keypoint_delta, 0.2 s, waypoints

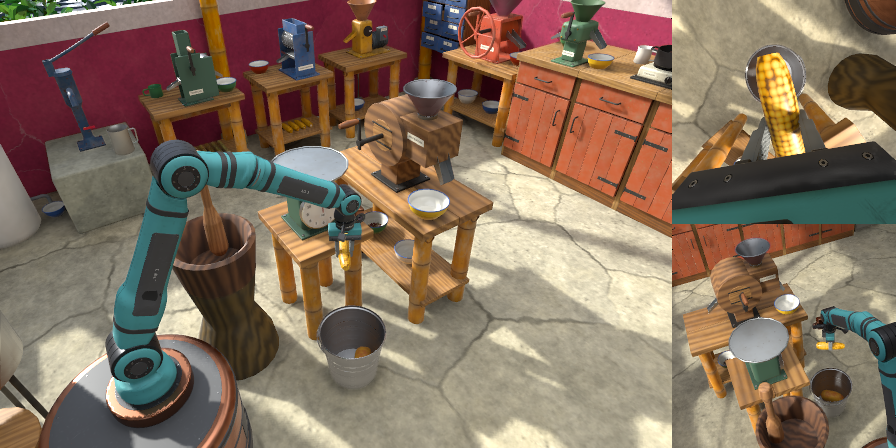R -14 1034 1199, -5 100 -3, -99 -5 -9, 37. Camera 1705, -3 60 80, 100 4 0

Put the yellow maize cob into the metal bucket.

R499573494496499498505500503
